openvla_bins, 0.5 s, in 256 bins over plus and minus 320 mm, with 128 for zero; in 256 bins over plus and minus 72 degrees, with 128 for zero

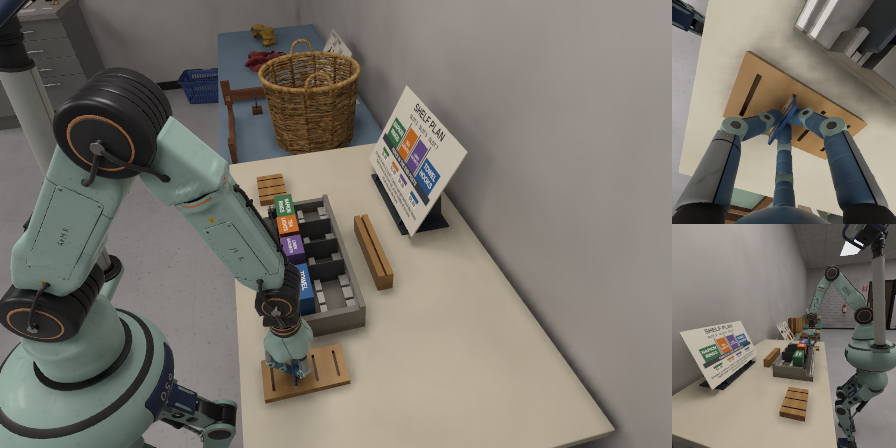R -88 299 846, 3 75 66, 97 -17 15, 8, tips 0 -12 147, 11 7 147, -9 6 147. Base. Camera 821, -3 -75 -66

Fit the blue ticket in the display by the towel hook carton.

128 124 125 128 128 128 29 128 137 122 117 121 119 138 122 119 128 128 128
